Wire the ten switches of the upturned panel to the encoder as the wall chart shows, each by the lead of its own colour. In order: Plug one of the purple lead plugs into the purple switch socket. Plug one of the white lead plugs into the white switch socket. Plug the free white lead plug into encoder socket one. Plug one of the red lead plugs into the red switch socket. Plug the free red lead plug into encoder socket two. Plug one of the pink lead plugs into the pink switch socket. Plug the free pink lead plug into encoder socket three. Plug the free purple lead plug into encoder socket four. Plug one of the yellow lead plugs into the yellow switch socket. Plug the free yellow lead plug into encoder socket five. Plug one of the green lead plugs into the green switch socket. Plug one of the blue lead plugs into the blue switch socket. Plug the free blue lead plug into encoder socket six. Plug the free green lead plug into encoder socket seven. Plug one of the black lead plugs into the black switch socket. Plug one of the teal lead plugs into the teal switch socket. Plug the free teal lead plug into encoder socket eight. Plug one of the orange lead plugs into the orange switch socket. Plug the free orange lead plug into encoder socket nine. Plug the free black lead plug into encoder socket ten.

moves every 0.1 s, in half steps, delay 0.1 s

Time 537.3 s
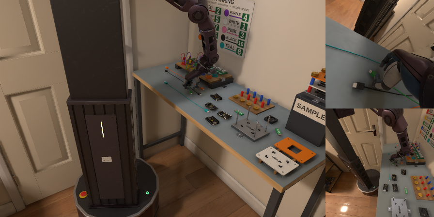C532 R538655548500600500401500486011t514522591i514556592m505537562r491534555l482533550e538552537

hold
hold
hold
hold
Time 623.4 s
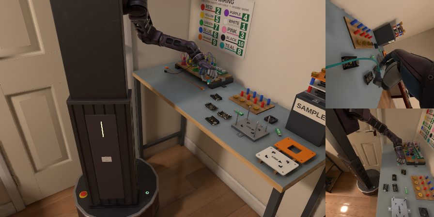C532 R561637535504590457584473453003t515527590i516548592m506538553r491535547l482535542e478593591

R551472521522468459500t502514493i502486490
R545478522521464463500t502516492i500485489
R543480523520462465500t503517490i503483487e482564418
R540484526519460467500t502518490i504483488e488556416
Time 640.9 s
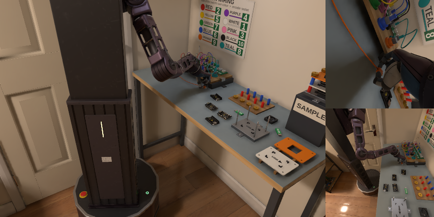C532 R559656555525594477569500573003t514528590i517549591m506538553r492535547l482535543e501602491

R520478426
R519484425t501507497i501494497r500501500
R515486423t501508496i501493497l500500501
R508488423500502500500
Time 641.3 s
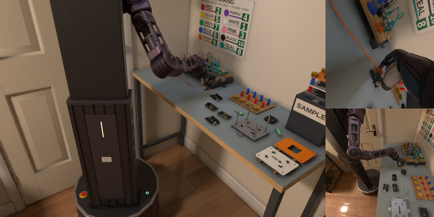C532 R563652540525594477569500573003t514527590i515549591m506538552r491536547l482536542e501593480

R501492422500504500500e473466459
R491496423500504500500
R480498425498504499500
R469502426498506499500
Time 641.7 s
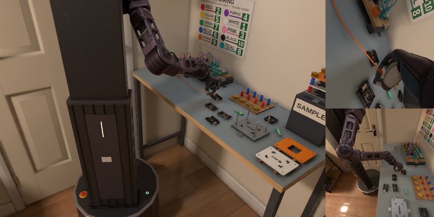C532 R563651524524594477570500571003t514527590i515549591m506538552r491536547l481536543e496585471

R461506431500506500500
R456512434500506500500
R453520438
R456532444
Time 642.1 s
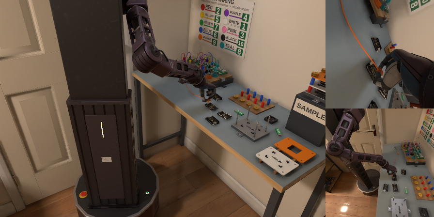C532 R555653509524594475573500568003t514527590i515549591m506538552r491536547l481536543e485580465

R462540456500502500500e469498495
R474542472e484504501
R484536484
R493522495
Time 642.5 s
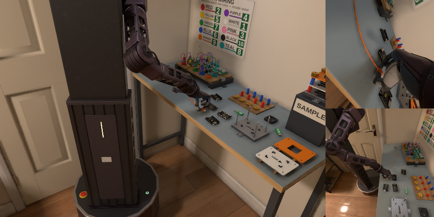C532 R549660501523594475574499568003t514527590i515549591m506538552r491536547l481536543e478580464

hold
hold
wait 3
R500498503
hold
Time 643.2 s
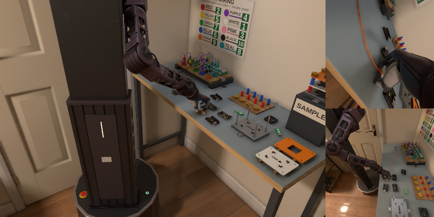C532 R549662501523594475574500568003t514527590i515549591m506538552r491536547l481536543e478581465

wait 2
Rt501506498i501494498
Rt500502499i500498499
Rt500499500i500501500
Rt500496500i500504500
Rt500495500i500505500
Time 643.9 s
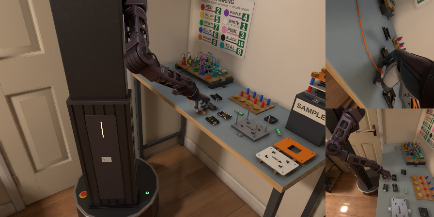C532 R549662501523594475574500568004t514527590i515550591m506538552r491536547l481536543e478581465

hold
Rt500498500i499503500m500499504r500498502l501498502
Ri499502500m500499505r500499503l500499503
R498496503m500500506r500498505l500499503
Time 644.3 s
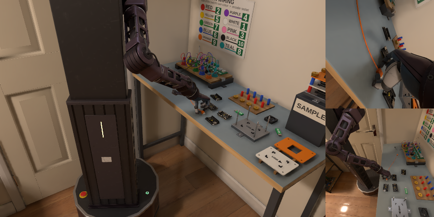C532 R549662501523594475574500568011t514522590i515554591m506538553r491536547l481535543e478581465

R500484507m500500505
R505468513i500501500m500500505r500500502l501498503
R515456530r500500502l501499503
R524454549l501499502
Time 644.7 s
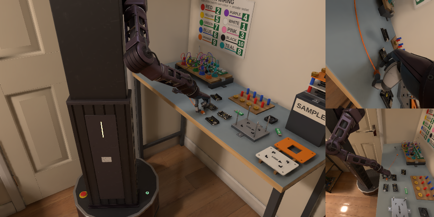C532 R549659502523594475574500568012t514522590i514556591m506537560r491534552l481534547e478580464

R531456566499500502500m500500501r500500502l500500501
R534460573r500500502l500500501
R529468570
R521476564
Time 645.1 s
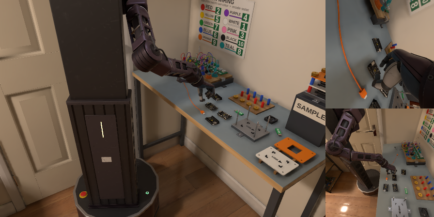C532 R555651513522594475574501568012t514522590i514557591m506537562r491534554l482533549e487579465

R498484565501496496500
R478490570503486492500
R461494573506472485500
R454496575508460479500
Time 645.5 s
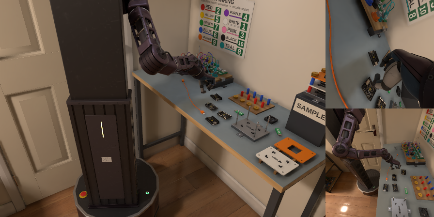C532 R556647527526594477571498570012t514522590i514557591m506537562r491534555l482533549e491584469

R455498578510454475500
R457500578510450473500
R464500575510450473500
R470502574511452471500
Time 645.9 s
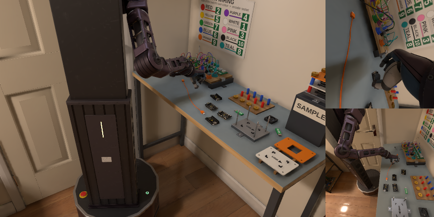C532 R549646542545589493546484588012t514522590i514557591m506537562r491534555l482533549e486589471

R480504574514454470500
R488506572514454470500
R496506568510452473500
R498506558503450475500
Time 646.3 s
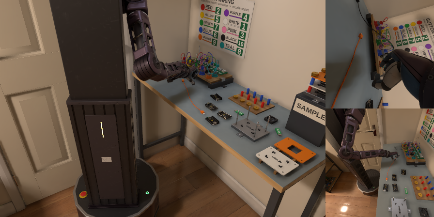C532 R545647558561577517510470595012t514522590i514557591m506537562r491534555l482533549e486594475

R497506549498448479500
R493504541495448482500
R489502536494446484500
R484502533494446484500
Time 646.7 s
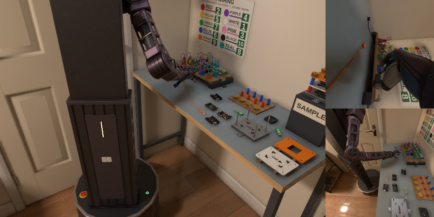C532 R544648569562567540471472592012t514522590i514557591m506537562r491534555l482533549e499592478

R482502532493446485500
R481502533493446485500
R482502532492446487500
R481504531492446487500
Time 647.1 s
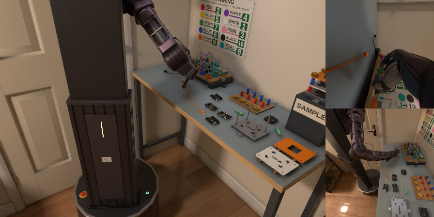C532 R541648576551563559437480575012t514522590i514557591m506537562r491534555l482533549e515585483

R479504529492446487500
R479506529492446487500
R480508528494446488500
R480510528494446488500
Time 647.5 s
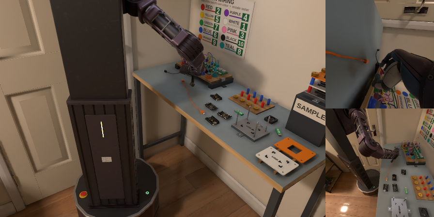C532 R536649582532562572412491547012t514522590i514557591m506537562r491534555l482533549e528579493

R483512524493450490500
R485514518494458491500
R487520515496472495500
R489524512497484498500
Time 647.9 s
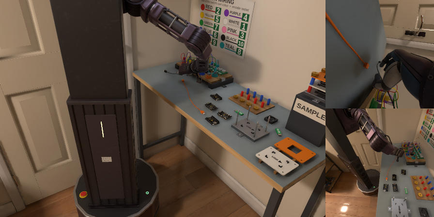C532 R533652587510564577401499514012t514522590i514557591m506537562r491534555l482533549e536577506

R493516507498494499500
hold
hold
hold
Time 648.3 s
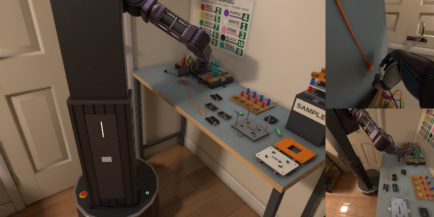C532 R531655588506564577400500507012t514522590i514557591m506537562r491534555l482533549e536579510

R498502499
R498516499
R497528498
R496530499
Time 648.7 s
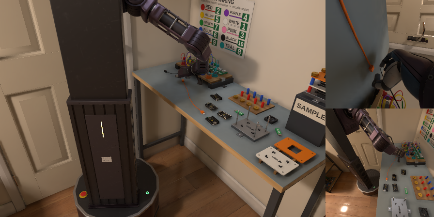C532 R531657588506564576400500507012t514522590i514557591m506537562r491534555l482533549e536580510

R497522500
R499516502
hold
R497504500
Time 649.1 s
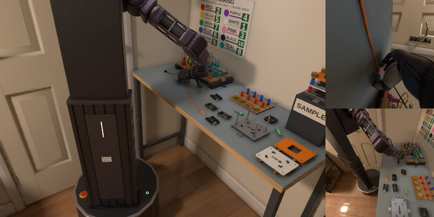C532 R531661588506564577400500507012t514522590i514557591m506537562r491534555l482533549e534584512

hold
Rt501504501i501496501
hold
Ri501495500
Rt500503500i500495500
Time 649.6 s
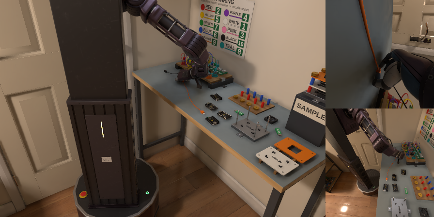C532 R531661588506564577400500507008t514525591i515554592m506537562r491534555l482533549e534584512

Ri500494500
Rt500497500
Ri501495500
R502502501t501505497i501494496
